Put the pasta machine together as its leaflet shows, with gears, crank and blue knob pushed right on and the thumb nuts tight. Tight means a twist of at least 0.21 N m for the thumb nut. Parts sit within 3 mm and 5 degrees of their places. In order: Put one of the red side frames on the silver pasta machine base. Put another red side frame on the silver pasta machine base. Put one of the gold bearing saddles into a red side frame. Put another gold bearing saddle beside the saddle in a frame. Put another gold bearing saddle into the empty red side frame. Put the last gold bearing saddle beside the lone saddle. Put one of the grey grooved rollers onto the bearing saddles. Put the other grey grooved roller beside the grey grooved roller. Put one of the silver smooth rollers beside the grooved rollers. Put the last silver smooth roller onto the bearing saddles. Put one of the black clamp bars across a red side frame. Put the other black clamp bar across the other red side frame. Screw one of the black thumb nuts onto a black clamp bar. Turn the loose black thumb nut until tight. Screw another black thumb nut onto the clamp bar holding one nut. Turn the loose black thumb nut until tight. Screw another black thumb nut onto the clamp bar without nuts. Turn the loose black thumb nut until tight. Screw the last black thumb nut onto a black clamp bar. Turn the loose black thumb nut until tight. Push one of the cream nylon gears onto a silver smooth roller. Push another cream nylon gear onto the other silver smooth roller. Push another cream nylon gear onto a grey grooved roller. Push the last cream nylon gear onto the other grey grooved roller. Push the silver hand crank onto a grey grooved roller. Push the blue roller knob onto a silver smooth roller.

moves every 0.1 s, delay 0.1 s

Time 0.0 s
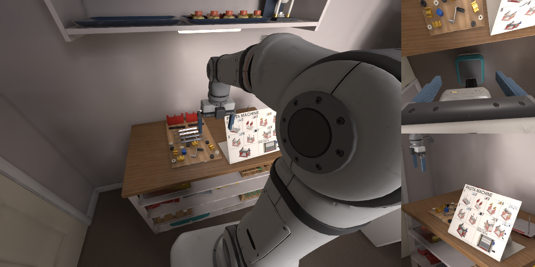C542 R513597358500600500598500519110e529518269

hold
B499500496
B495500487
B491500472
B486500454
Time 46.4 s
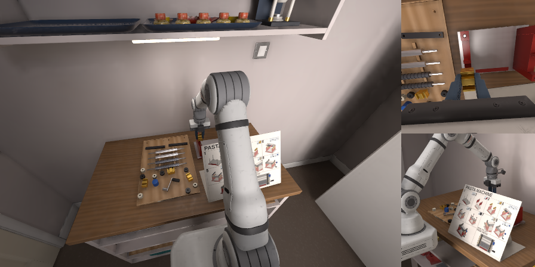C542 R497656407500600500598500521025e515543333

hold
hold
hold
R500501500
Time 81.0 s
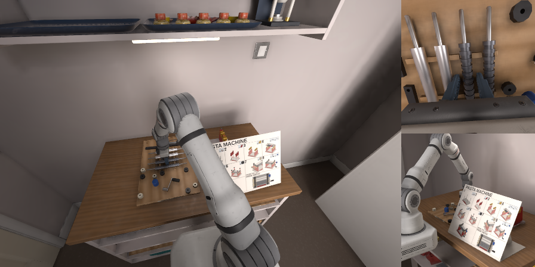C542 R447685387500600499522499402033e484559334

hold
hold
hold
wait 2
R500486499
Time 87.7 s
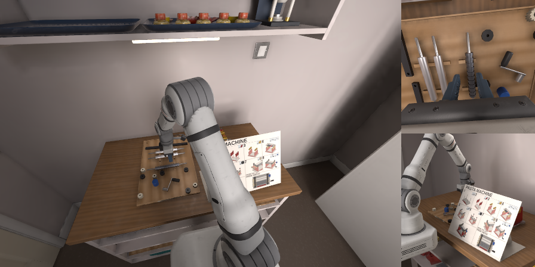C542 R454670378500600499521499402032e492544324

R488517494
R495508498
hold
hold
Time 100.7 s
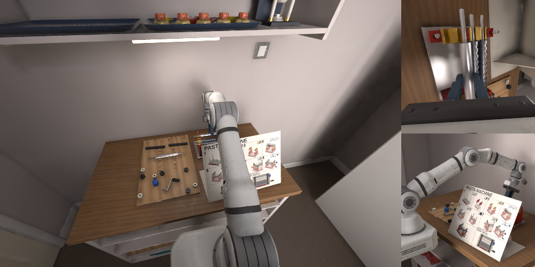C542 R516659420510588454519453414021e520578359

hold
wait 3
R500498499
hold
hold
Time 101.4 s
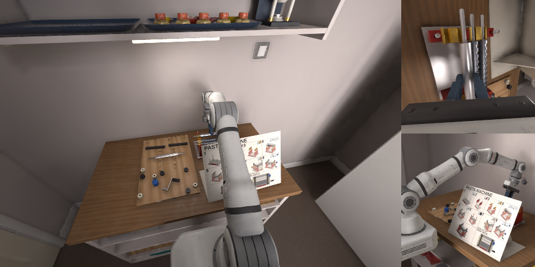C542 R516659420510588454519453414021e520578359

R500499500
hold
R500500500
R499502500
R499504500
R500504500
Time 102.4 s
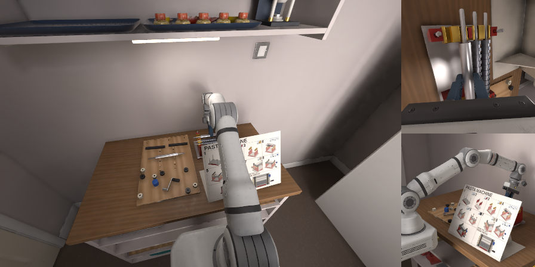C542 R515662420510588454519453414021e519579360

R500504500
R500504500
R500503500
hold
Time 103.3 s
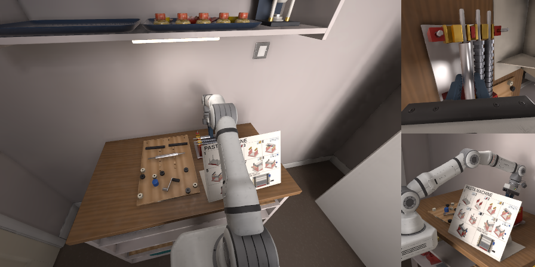C542 R515664420510588454519453414028e519580360

R499478505
R499466503
R497461500501500500507
R488465495502500500500
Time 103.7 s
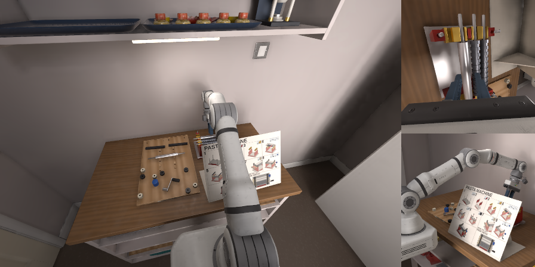C542 R515656421510588454519453414025e519579359

R475475491504499499500
R461489486506499499500
R452500483508499499500
R448509481510499500500
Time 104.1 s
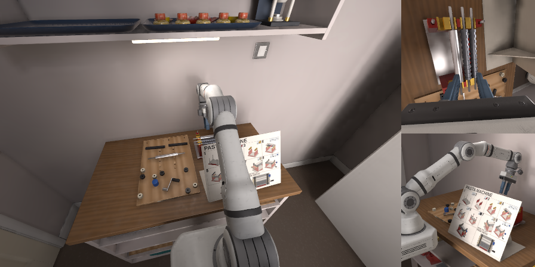C542 R506646418511591459519458411032e515569354

R447514481511499500500
R448518482512499501500
R448520483512499502500
R449522483511500504500
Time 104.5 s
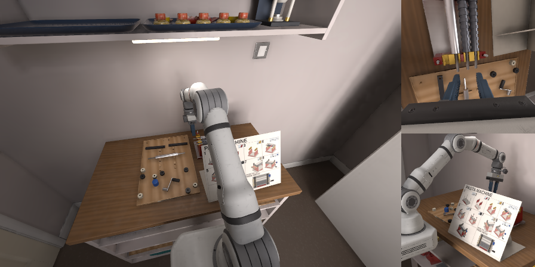C542 R485651411512596473520471406032e505559345

R449523483511500504500
R450525483511500504500
R450525483510500505500
R452527483508500505500
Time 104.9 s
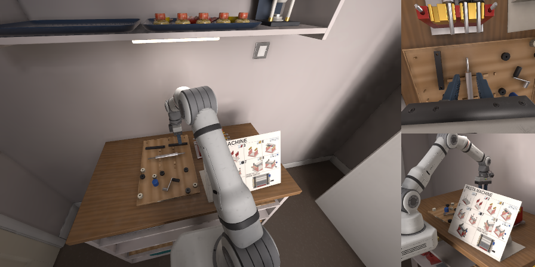C542 R462662403506599490522489403032e493556337

R456528484507500505500
R466527488505500504500
R479523492
R491514497501500501500
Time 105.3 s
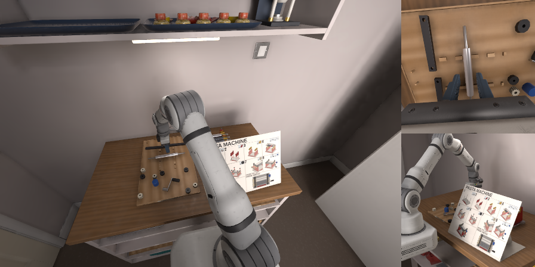C542 R446673397501600499522499402032e485559336

hold
hold
hold
R500510500
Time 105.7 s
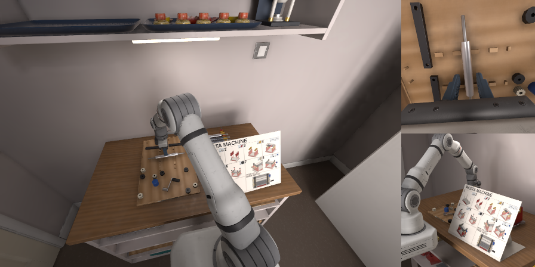C542 R444676397500600499522499403032e485560336

R500519500
R500523500
R500518500
R501511500
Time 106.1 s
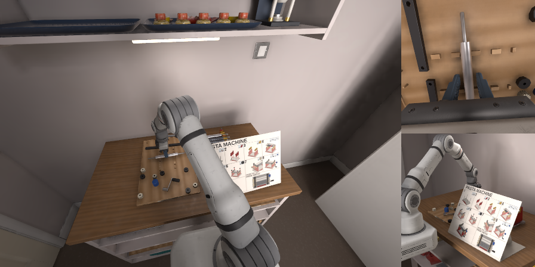C542 R444682397500600499522499402032e484563338

hold
R500500500501500501500
R500499500501500501468
hold
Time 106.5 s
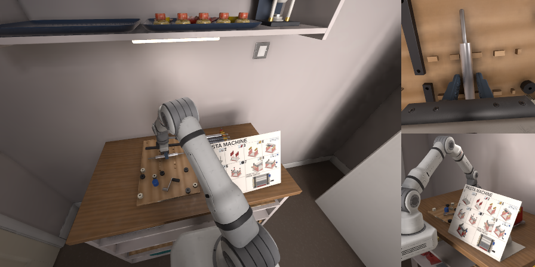C542 R444685397500600500522500402032e483564338

hold
hold
hold
hold
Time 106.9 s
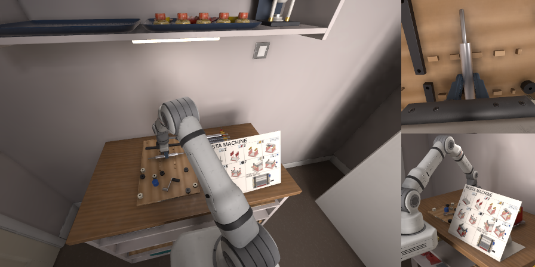C542 R444684397500600500522500402022e483564338

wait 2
R501485499499500499500
R502470500
R507455503498500498500
R514449505496500497500
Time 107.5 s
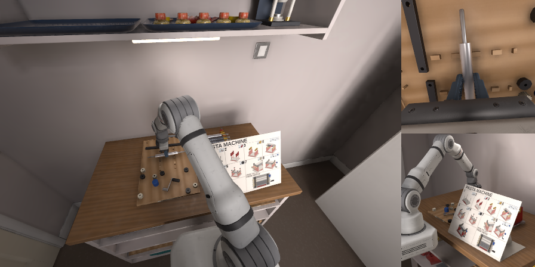C542 R445679397500600499522499402021e484561337

R521448508494500497500
R527450510493500497500
R533455513493500497500
R537460515492500496500
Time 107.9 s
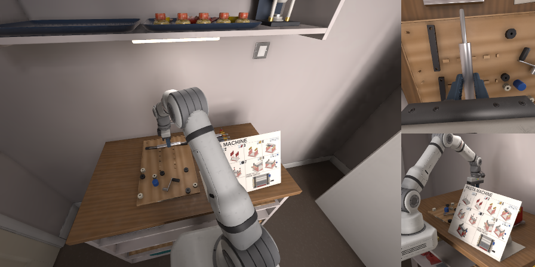C542 R452659400504600492522491403021e491554335

R542466517492500496500
R545472518491500497500
R548479519491500498500
R550485520491501498500
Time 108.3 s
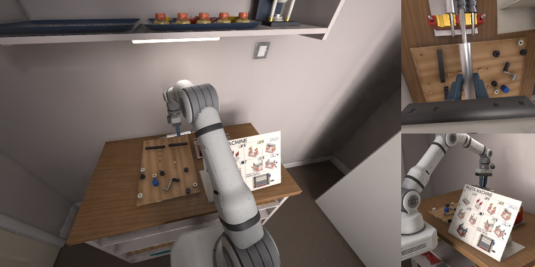C542 R469645407509598481521479405021e499554338

R551491521491501498500
R551497521491501499500
R551503522491501499500
R550508521492501500500
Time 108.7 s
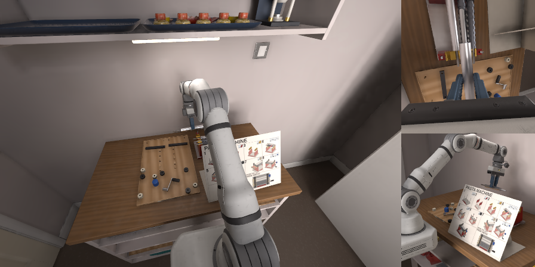C542 R492641416510594467520465408021e510564350

R548513521492500500500
R545518519493500501500
R534525514495501500500
R521530509497501500500
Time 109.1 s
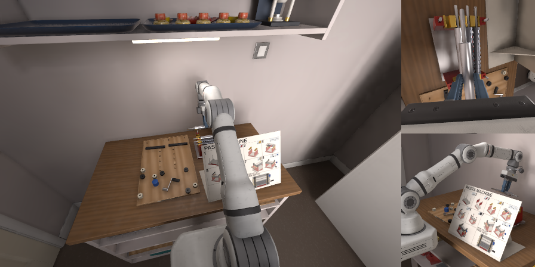C542 R511647424509590457519456412021e518580360

R509528503
R502524501
R500514500
hold
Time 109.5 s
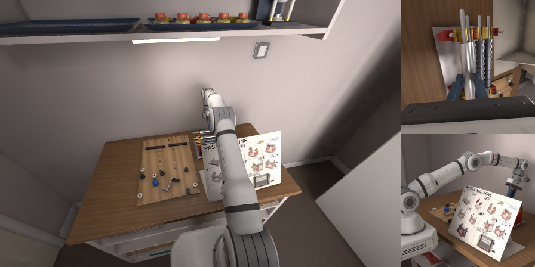C542 R514657426509589455519454413021e519585362

hold
hold
R500500499
R500502499
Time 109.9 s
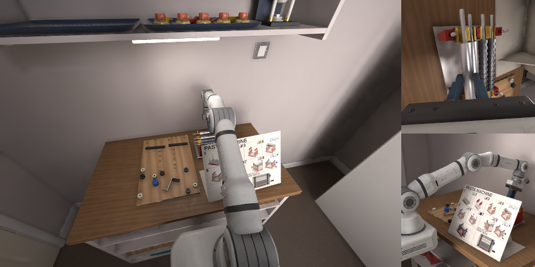C542 R514659426509589455519454413021e519586362

R500503499
R500503500
R500504500
R500504500
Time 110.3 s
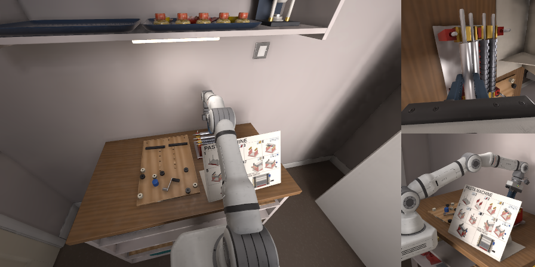C542 R514661426509589455519454413021e519586362

R500504499
R500503499
R500504500
R500504500
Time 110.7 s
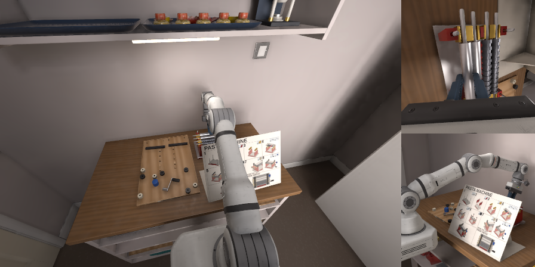C542 R514663426509589455519454413021e519587363

R500503500
R500501499
hold
hold
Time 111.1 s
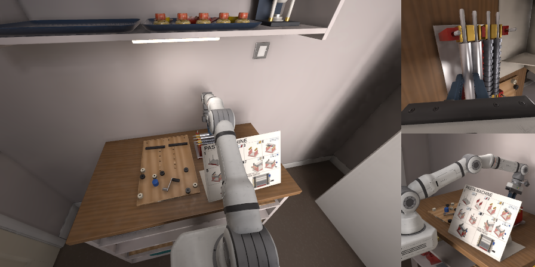C542 R514663426509589455518454413021e519588363

R500499500
hold
hold
hold
R500500499500500500510
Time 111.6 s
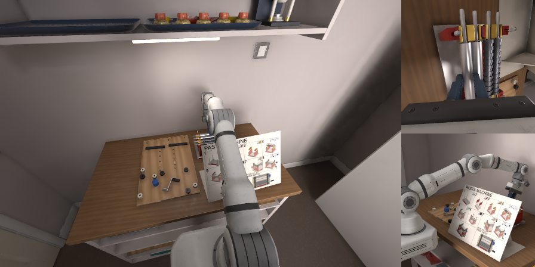C542 R514663426509589455519454413021e519588363

R500500500500500500504
R500499500
R500492502
R499482503
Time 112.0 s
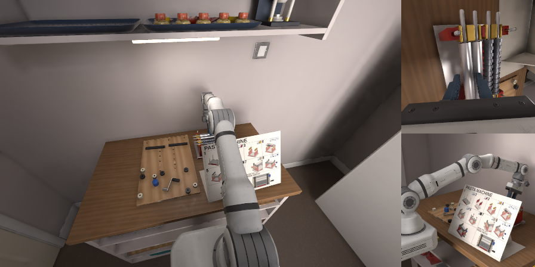C542 R514663426509589455519454413031e519588363

R498470503501500500500
R497461501502500500505
R487462499503500500500
R474470497505500500500
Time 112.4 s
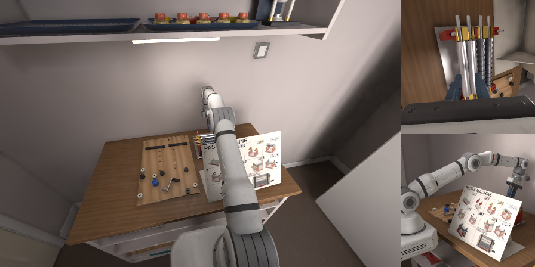C542 R514653427509589456519455412025e519585362

R458484496507500499500
R448495496510501500500
R444506495512501500500
R444513496513501501500
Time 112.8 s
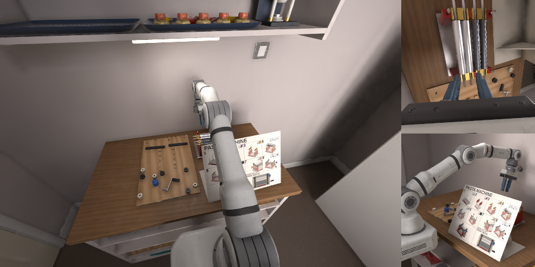C542 R499645426509593465518464408030e511575357

R446519496513501502500
R448524497513502503500
R451530497512502503500
R455536497511502504500
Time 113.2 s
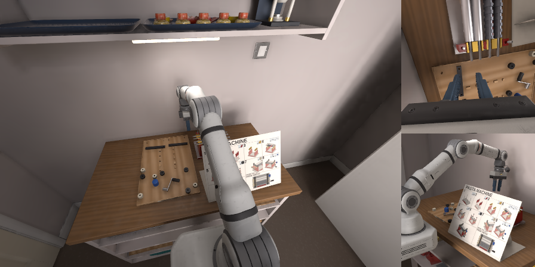C542 R477652424507598482517481403030e501569350

R463542498510501504500
R472544499509501504500
R483539499506501503500
R492529500504501503500
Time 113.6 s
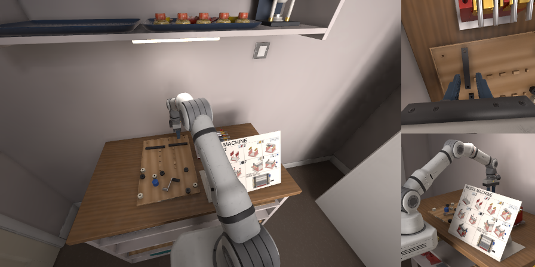C542 R460671423502600497515497401030e493572349

R498516500
hold
R500500500
hold
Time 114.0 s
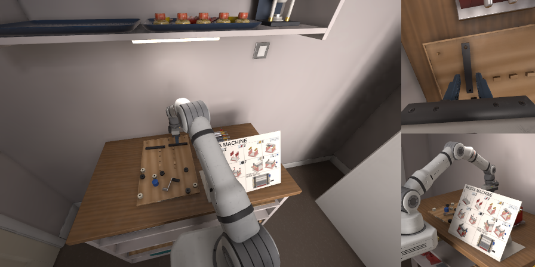C542 R459676423500600500515500401030e493573349

hold
hold
R501509500
R501519500
R501523500
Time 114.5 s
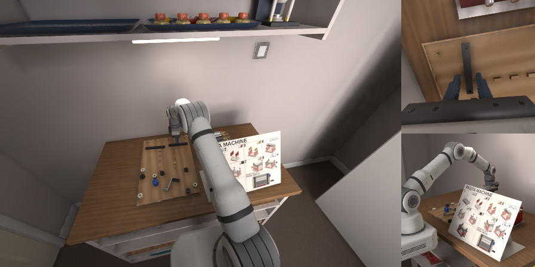C542 R459679424500600500515500401030e493573350

R500519500
R500510500
hold
R500500500
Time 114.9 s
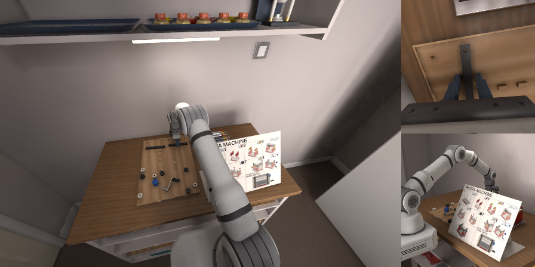C542 R459685424500600500515500401030e492578351

R500500500500500499470
hold
hold
hold
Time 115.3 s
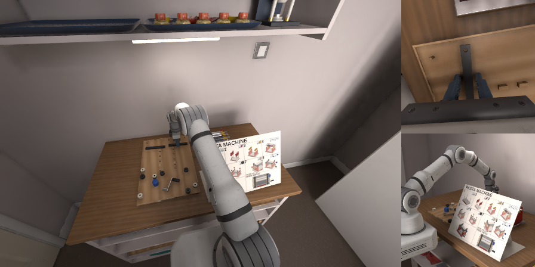C542 R459685424501600499515499401026e492578352

hold
hold
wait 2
R502482499501494501500
R504464498500485501500
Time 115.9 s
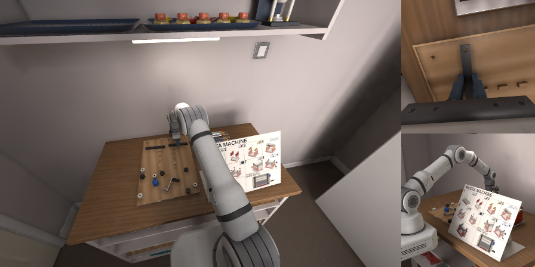C542 R459685424501600499515499401017e492578352

R511450496500473500500
R518449494500464499500
R524451493500458500500
R529455490500455500500
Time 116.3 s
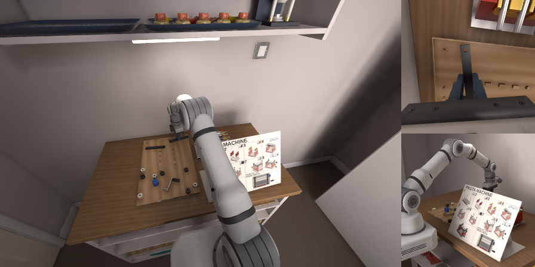C542 R463669422500600500547500412017e496566347

R533462489499454499500
R536466489499454499500
R540470488499454500500
R544475487500456500500
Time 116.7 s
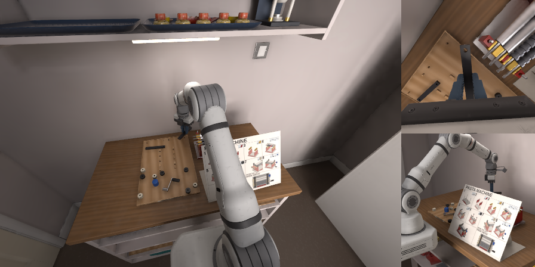C542 R478651418500600500593500464017e507550338

R544488486500462500500
R540502488500469499500
R526515492500479499500
R512519497500488499500
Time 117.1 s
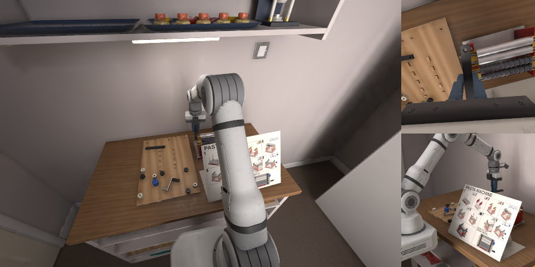C542 R493647413500600500600500509017e513544334

R503515499
hold
hold
hold
